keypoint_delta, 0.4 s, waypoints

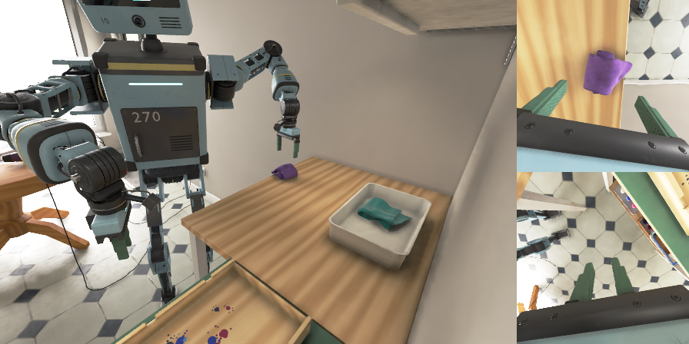R -299 393 426, -2 100 9, 30 9 -95, 28. L 146 375 1074, 1 100 1, -55 0 83, 110. Base. Camera 510, 1 41 91, 100 -2 0

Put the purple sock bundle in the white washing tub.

R500500500 L499605510504500502496500497 B500500500
